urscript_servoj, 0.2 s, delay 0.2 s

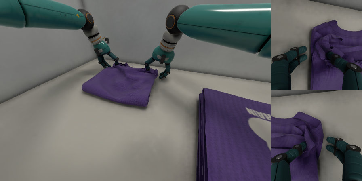R joints 70 15 -43 54 45 -73 136, 633 -12 26, 32 18 -93, -4 -98 -20, 50, tips 0 -34 145, 12 33 147, -12 32 146. L joints 72 35 -49 36 -101 66 -93, 678 243 26, 26 -25 -93, -22 -96 20, 49, tips 0 34 145, 12 -33 146, -12 -32 146. Torso joints 480. Base. Head 10 38. Camera 192 15 247, 78 14 -62, 17 -99 0
servoj([1.2206, 0.2543, -0.7444, 0.9450, 0.7879, -1.2729, 2.3795]) # right
rq_move(154) # right
set_thumb([0.000, -0.034, 0.145]) # right
set_index([0.012, 0.033, 0.147]) # right
set_middle([-0.012, 0.032, 0.146]) # right
servoj([1.2653, 0.6078, -0.8598, 0.6270, -1.7558, 1.1450, -1.6199]) # left
rq_move(155) # left
set_thumb([0.000, 0.034, 0.145]) # left
set_index([0.012, -0.033, 0.146]) # left
set_middle([-0.012, -0.032, 0.146]) # left
set_torso([0.480])
set_base([0.000, 0.000, 0.0000])
set_head([0.1728, 0.6648])

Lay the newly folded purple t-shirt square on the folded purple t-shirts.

servoj([1.2181, 0.2558, -0.7423, 0.9511, 0.7882, -1.2699, 2.3828]) # right
rq_move(180) # right
set_thumb([0.000, -0.033, 0.146]) # right
set_index([0.012, 0.032, 0.147]) # right
set_middle([-0.012, 0.031, 0.147]) # right
servoj([1.2655, 0.6106, -0.8583, 0.6339, -1.7542, 1.1458, -1.6163]) # left
rq_move(180) # left
set_thumb([0.000, 0.033, 0.145]) # left
set_index([0.012, -0.031, 0.146]) # left
set_middle([-0.012, -0.031, 0.147]) # left
set_torso([0.479])
